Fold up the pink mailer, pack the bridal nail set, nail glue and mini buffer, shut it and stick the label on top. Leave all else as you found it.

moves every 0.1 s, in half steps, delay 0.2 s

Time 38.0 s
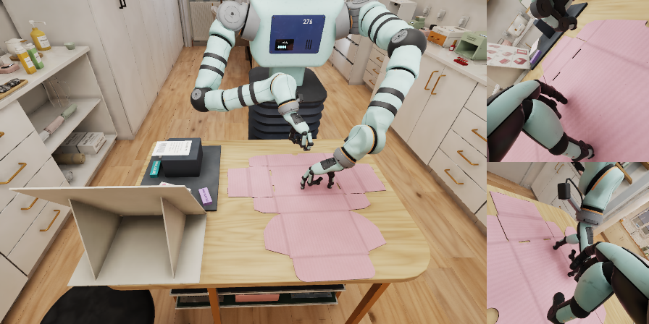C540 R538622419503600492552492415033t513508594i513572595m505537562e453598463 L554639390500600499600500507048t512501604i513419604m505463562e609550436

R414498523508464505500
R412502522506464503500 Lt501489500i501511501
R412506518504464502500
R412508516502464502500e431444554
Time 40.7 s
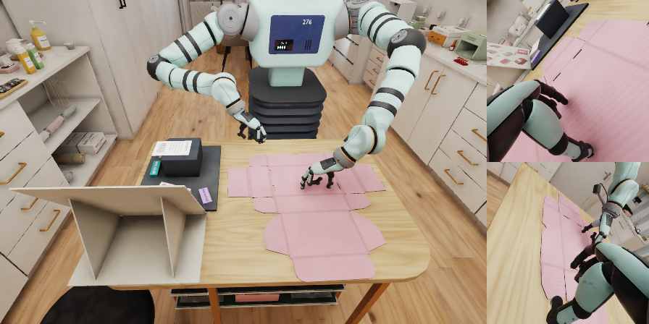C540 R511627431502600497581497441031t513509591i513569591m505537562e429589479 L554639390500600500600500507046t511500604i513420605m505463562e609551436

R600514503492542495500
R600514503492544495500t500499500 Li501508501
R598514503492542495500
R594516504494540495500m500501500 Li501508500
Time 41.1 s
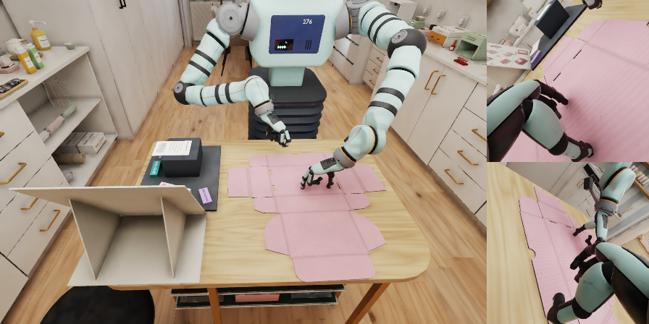C540 R536631431505600491554490416028t513511591i513568591m505536562e454610478 L554639390500600500600500507046t511500604i513420605m505463562e609551436

R574524502494532495500
R544538498496518498500
R520544496498508500500
R504540496e494498497
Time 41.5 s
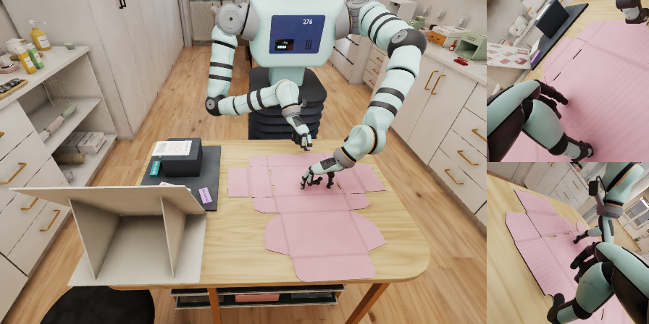C540 R551635432505599487534486407029t513511591i513568591m505537562e474618483 L554639390500600500600500507046t511500604i513419604m505463562e609550436

R500526498
hold
R498504498
R499504492
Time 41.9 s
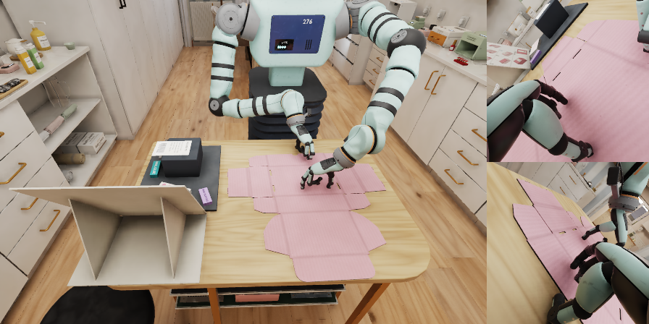C540 R552642431504599486532486406028t513511590i513568591m505537562e474618482 L554639390500600499600500507046t511500604i513419604m505463562e609550436

R499504488
R499504486
R499504484 Li502509502
R499504484
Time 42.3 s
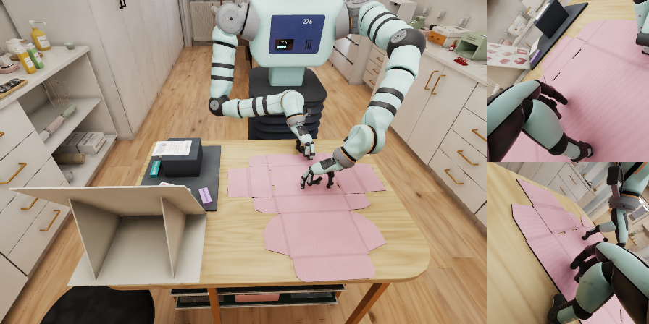C540 R553642430504599487532486406028t513511590i513568591m505537562e474617481 L554639390500600499600500507046t511500604i512419604m505463562e609551436

R499504488
hold
hold
R499504492
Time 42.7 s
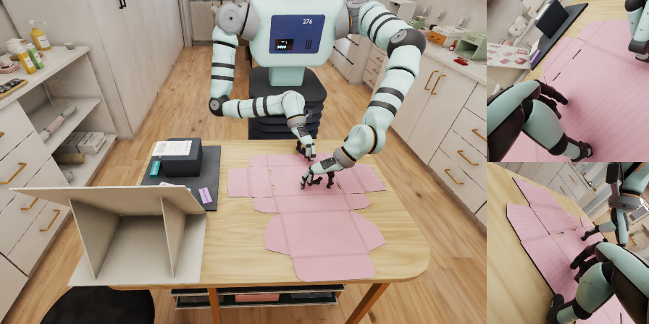C540 R553642428504599487532486406030t514509591i513568591m505537562e474617480 L554639390500600499600500508046t511500603i512419605m505463562e609551436

R499502492t499502500
R499496492
R499492492t498503499
R501490494
R501488494t498505498
R499484492t498505498
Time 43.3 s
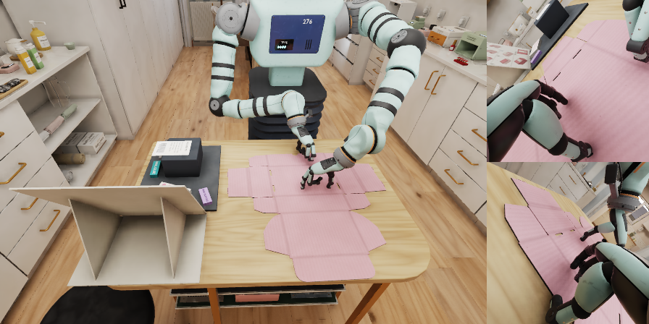C540 R553641428504599486532486406031t514508592i513568591m505537562e475617480 L554639390500600499600500507046t511500603i513419605m505463562e609551436

R499482490
R499480488t497506497
R499478484
R500476480e506494482
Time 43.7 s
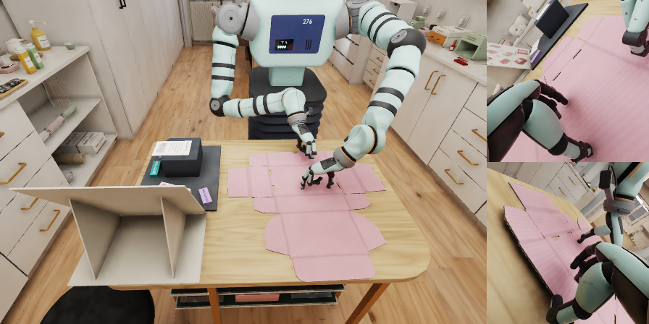C540 R553638428505599486532486406031t514509592i513568591m505537562e475617480 L554639390500600499600500507046t511500603i512419605m505463562e609551436

R500476478t497507496e504492482
R500484482
R499496486500500500500t496507496
hold
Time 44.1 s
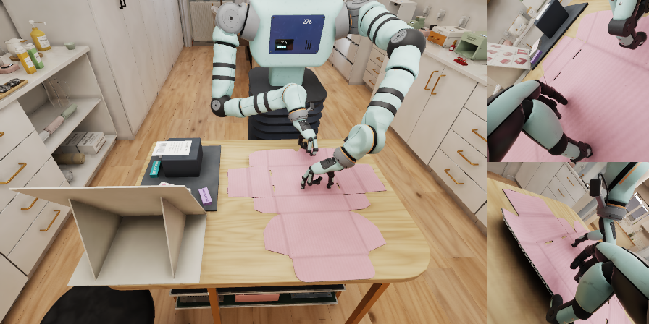C540 R553633426505599486532486406030t514510591i513568591m505537562e477616478 L554639390500600499600500508046t510499603i512419604m505463562e609551436

Li503509501
hold
hold
R500500482
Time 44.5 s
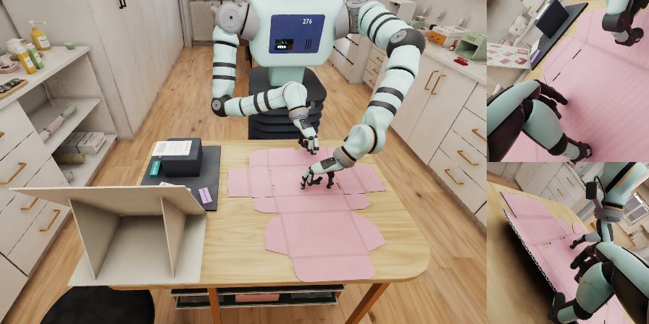C540 R553633426505599487532486406028t513512590i513568591m505537562e477616478 L554639390500600499600500508046t510499603i512419604m505463562e609551436

R502498478t497504498 Li504509501
R501502494
R499506516t498502498
R498520524 Lt503490500i503508501
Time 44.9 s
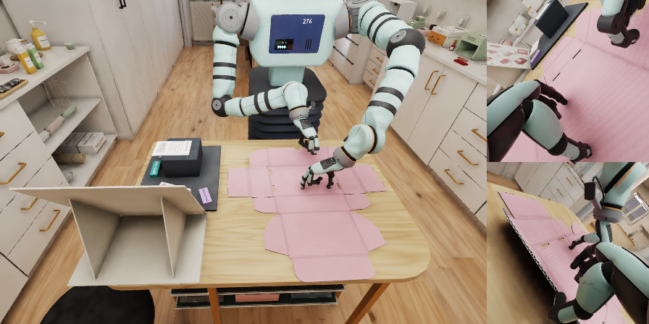C540 R553632425505599486532486406026t512513590i513568591m505537562e478616478 L554639390500600499600500508045t510499603i512420604m505463562e609551436

R498532526t500499499
R496536520t500498500e485504511
R497534510t501496501e486500503
R500520504t502496501
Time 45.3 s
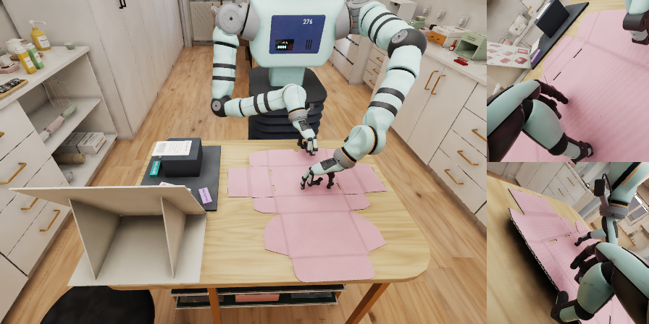C540 R553639430505599486532485406024t511515589i513568591m505537562e475618482 L554639390500600499600500508045t511499603i514419604m505463562e609550436

Rt502497501
R500500500 Li501509502
Ri500499500
hold
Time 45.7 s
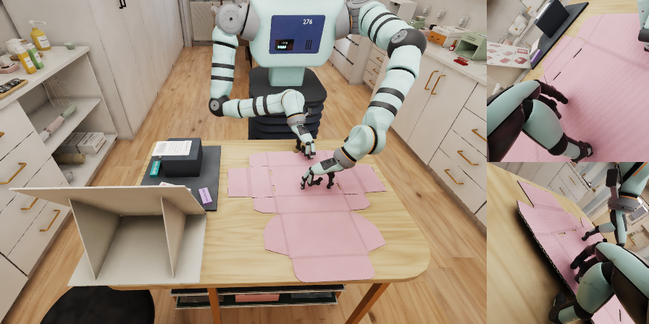C540 R553642431505599486532485406028t512512590i513568591m505537562e474618482 L554639390500600499600500508045t511499603i514419604m505463562e609550436

R498500496
R499500488 Li501509501
R500500482 Lt502491500
R500500482
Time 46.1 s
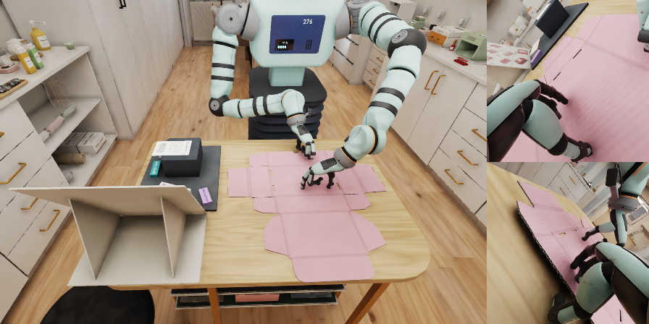C540 R553642430505599486532485406028t513511590i513567591m505537562e474617481 L554639390500600499600500507045t511499603i513419605m505463562e609551436

R499496484
R499486488
R499474490
R499468488
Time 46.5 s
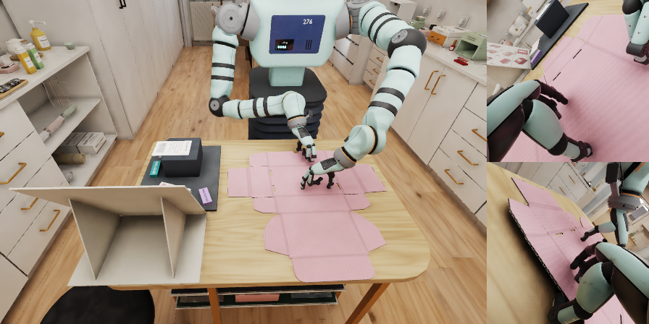C540 R553641426505599486532486406028t513511590i513567591m505537562e475617479 L554639390500600499600500507045t511499603i513419605m505463562e609550436

R501466486
R502466482e510492483
R500466478e510490479 Li501509501
R500464474e512490479
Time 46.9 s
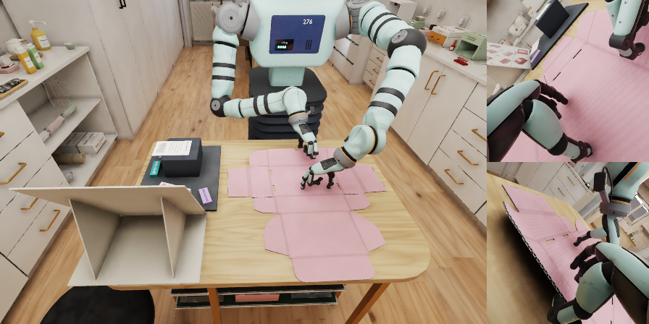C540 R553635424505599486532485406029t513510591i513567591m505537562e477616477 L554639390500600499600500507045t510499603i513419605m505463562e609550436

R500468472i500499500e512490477
R501478470t500507499i501493499m500500499
R499488470t500513497i502488497m500500497
R499496470t501520495i503483494
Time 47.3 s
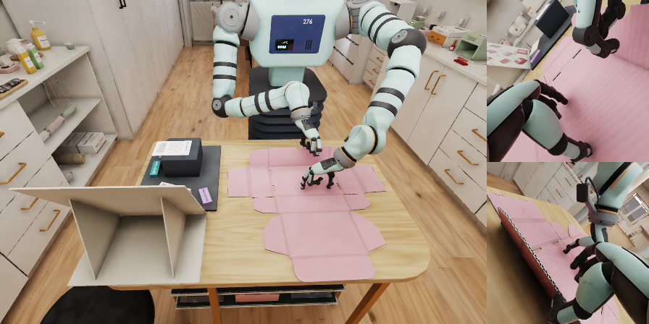C540 R553629418505599486532485406029t514510591i513567591m505537562e479613472 L554639390500600499600500507045t510499603i513419604m505463562e609550436

R499504468t501516496i502489496m500500497
R499510466t501515496i501492497m500500497
R499518466t501506499i500500502 Li501510501
R499524470t500505499i499501501m500500497
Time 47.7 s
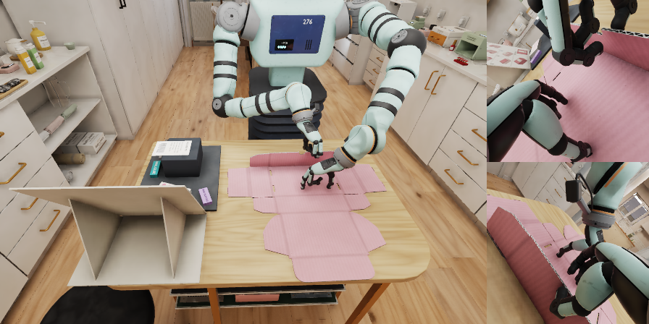C540 R553629412505599486532486406008t514523589i516551586m505537559e479611468 L554639390500600499600500507045t510499603i513419604m505463562e609550436

R500522476t500502500i499502502
R499512486t500494503i499505504m500500502
R498498500t500491504i499506504m500500505
R498482518t500490504 Lt503491500
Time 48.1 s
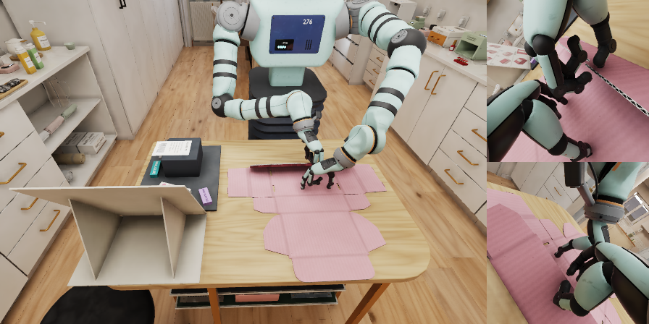C540 R554633406505599486532486406003t514528587i515552588m505537556e479610466 L554639390500600499600500507045t510499603i512419604m505463562e609550436

R497468530t499490503i499505501m500500504e499506508
R497460532t499492501i499504500
R485462531502496500500t499493500i499505500
R453472530506482505500t499490499i499509500
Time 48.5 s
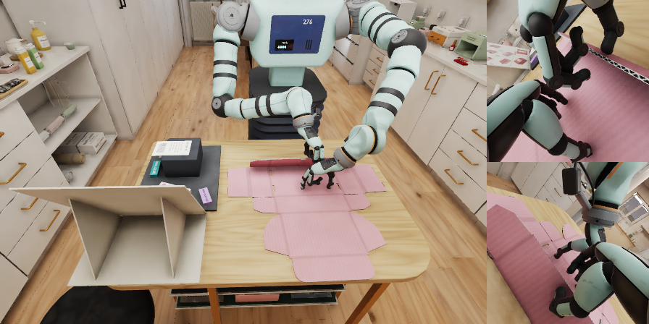C540 R553628410505599486532485406018t514517592i514558592m505537562e479611468 L554639390500600499600500507045t510499603i513419604m505463562e609550436

R425482532509470507500t498488502i499513504
R413486531511466507500t499492504i499512506e403478506
R413488529512466505500t500497504
R415490527510464505500t500500503i500503502
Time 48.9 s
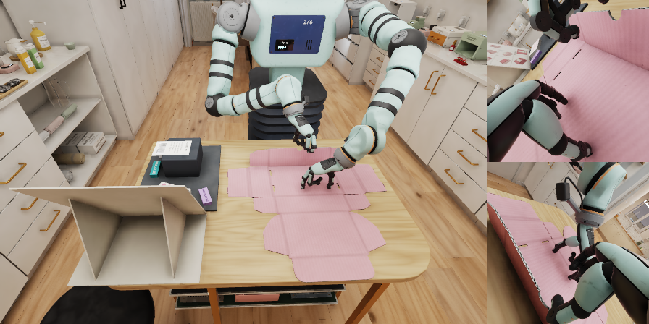C540 R539622418503600492550492414037t512504593i513571595m505537562e464609470 L554639390500600499600500507045t510499603i513419604m505463562e609550436

R415494527508464505500
R414500525508464505500
R414504523506464505500e414458541
R412506522504464502500e423460550
